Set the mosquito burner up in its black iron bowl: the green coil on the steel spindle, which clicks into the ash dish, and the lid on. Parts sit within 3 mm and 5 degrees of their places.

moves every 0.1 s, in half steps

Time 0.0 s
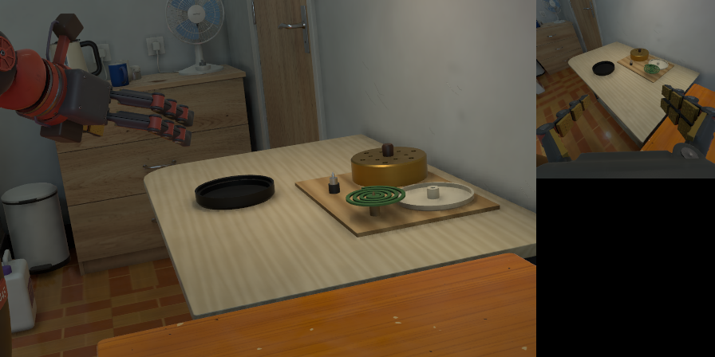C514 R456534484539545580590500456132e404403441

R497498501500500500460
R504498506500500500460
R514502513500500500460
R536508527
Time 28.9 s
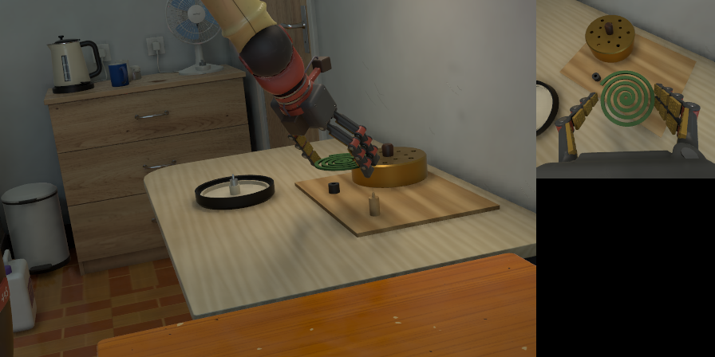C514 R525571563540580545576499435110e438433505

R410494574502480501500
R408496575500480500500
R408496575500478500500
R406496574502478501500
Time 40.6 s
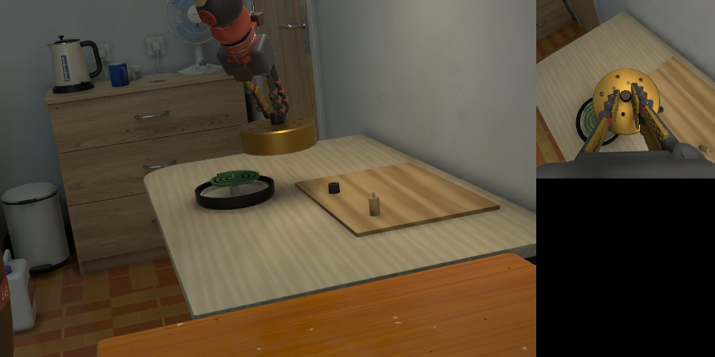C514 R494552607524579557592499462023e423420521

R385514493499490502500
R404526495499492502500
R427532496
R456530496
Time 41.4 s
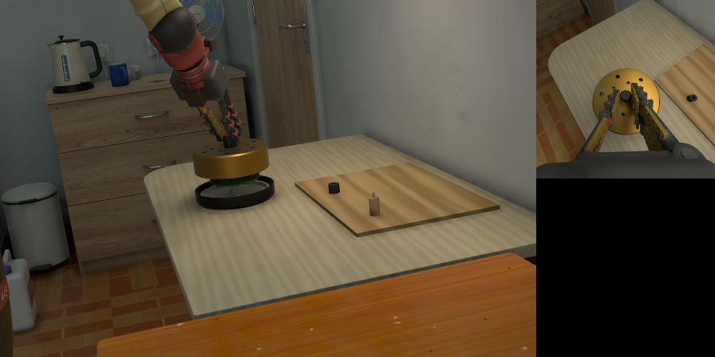C514 R472561606520579558594500467023e414422522

hold
R497496497501500498500
hold
hold
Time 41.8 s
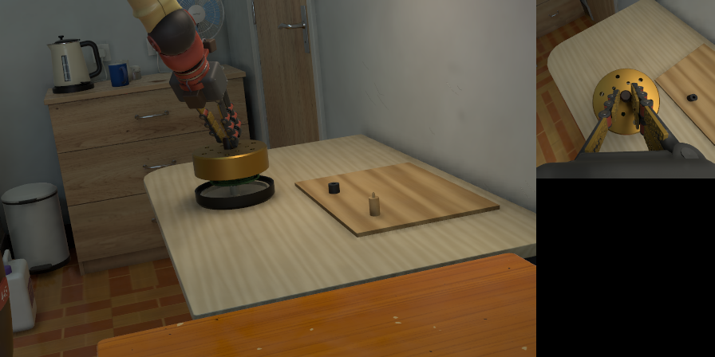C514 R472561606520579558594500467023e413423521

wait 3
R499496497
hold
R499496497
hold
hold
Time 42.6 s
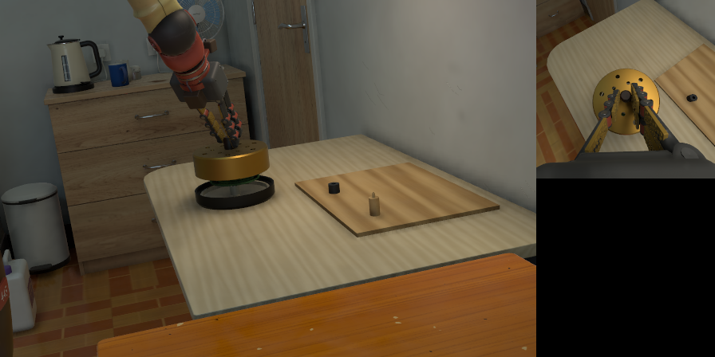C514 R472561606520579558594500467023e414423521

hold
R497502497
R497510497
R497522497
R497528497
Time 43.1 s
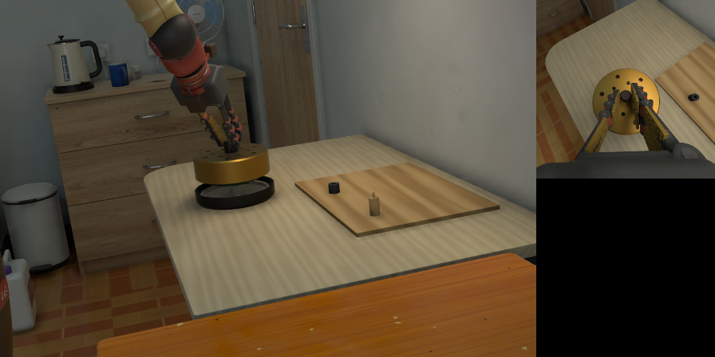C514 R472564606520579558594500467023e414425522

R499526497
R497520497
R497516497
R495514496
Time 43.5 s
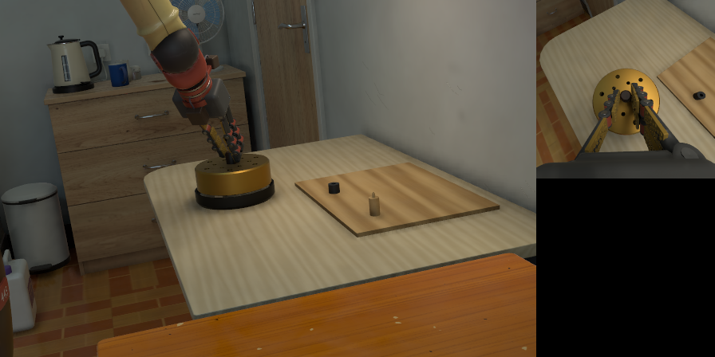C514 R472570606520579558594500467023e415429523

R497510497
R499508497
hold
hold
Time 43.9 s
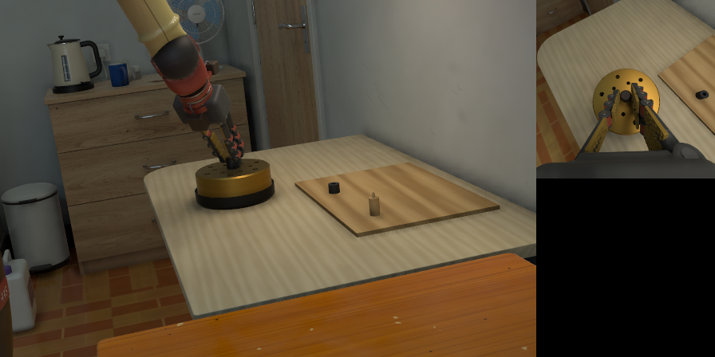C514 R472572606521579558594500467023e416431523

hold
R497500497500500500515
hold
hold
hold
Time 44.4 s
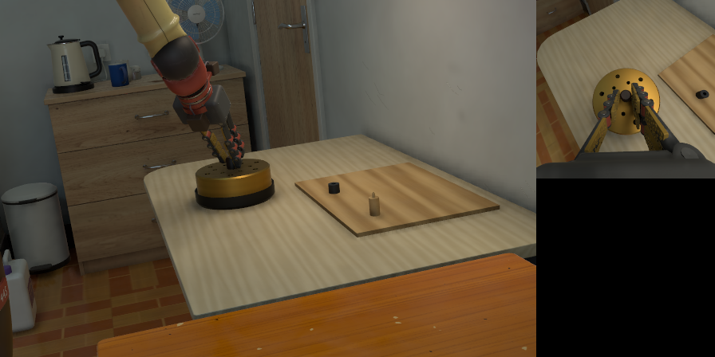C514 R472572606520579558594500467027e416432523

hold
hold
R496490498500500500540
R497480497500500500540
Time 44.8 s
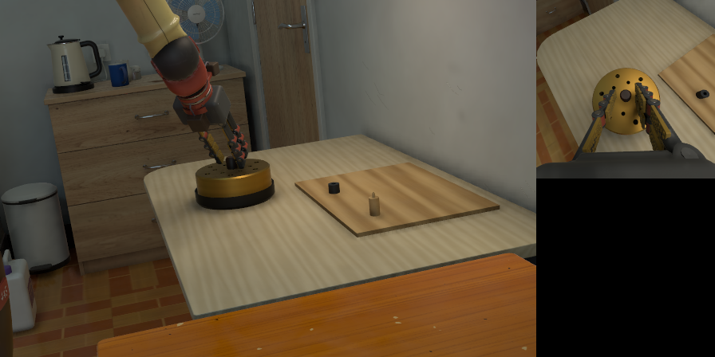C514 R472572606520579558594500467041e416431523

R497460492500500500540
R494436484500500500540
R489418471500500500540
R484414458500500500540
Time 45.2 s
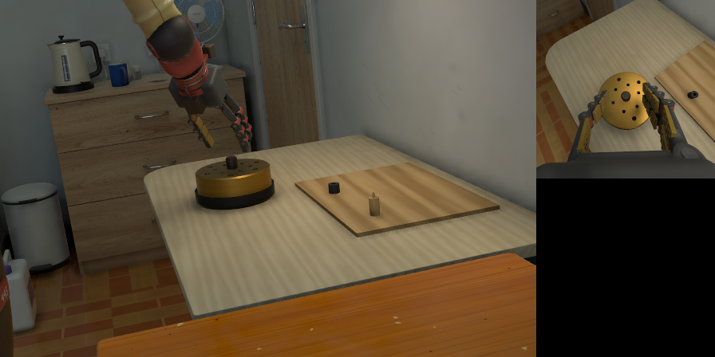C514 R471563604521579558594500467069e413422519

R482424453500500500540
R483438455500500500540
R487456466499498502540
R491474476499498502534
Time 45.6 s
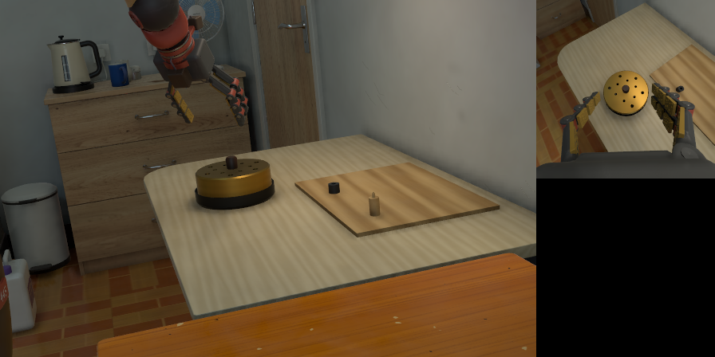C514 R468550595521578558594499467103e407411511

R495484487
hold
hold
hold
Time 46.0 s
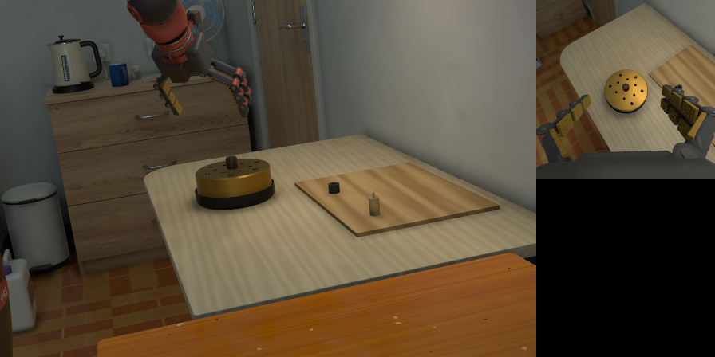C514 R467547593520579558595500467132e407409510

hold
hold
R497496497
hold
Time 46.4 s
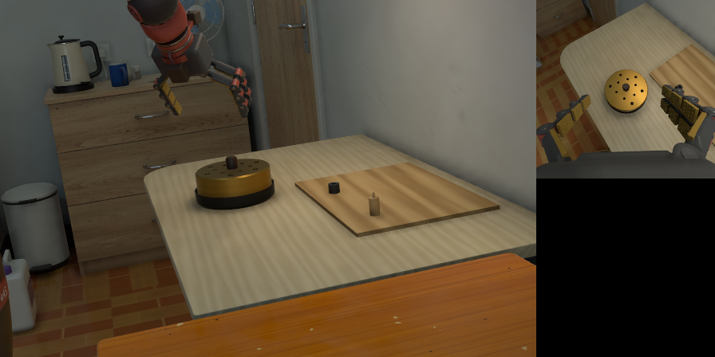C514 R467547593520579558595500467132e407409510

hold
hold
hold
hold
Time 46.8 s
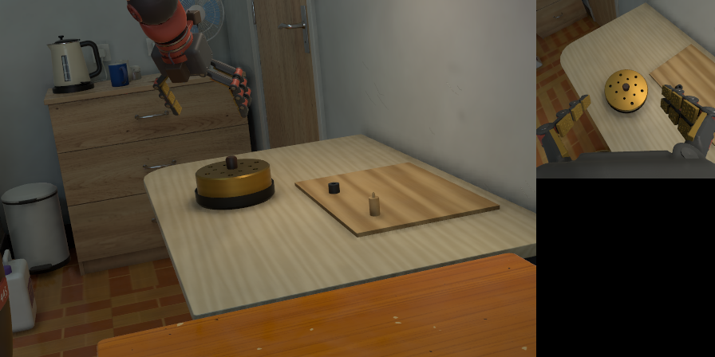C514 R467547593520579558595500467132e407409510

done
